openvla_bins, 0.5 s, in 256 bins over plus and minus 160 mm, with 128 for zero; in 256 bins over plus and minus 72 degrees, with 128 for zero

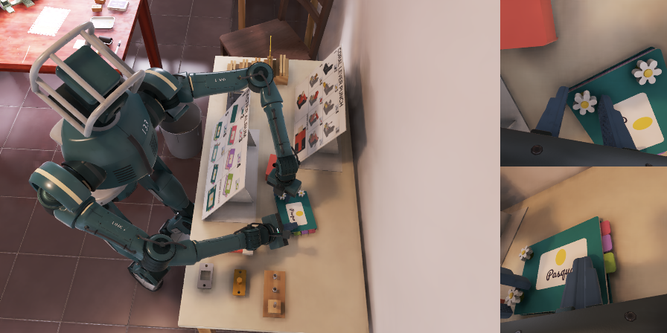R 151 207 1435, 72 -9 69, 28 95 -16, 0. L 116 107 1496, -1 53 85, 86 44 -26, 37. Base. Camera 1354, 2 -53 -85

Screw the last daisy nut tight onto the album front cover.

128 128 128 128 128 128 0 128 128 128 128 127 126 34 128 128 128
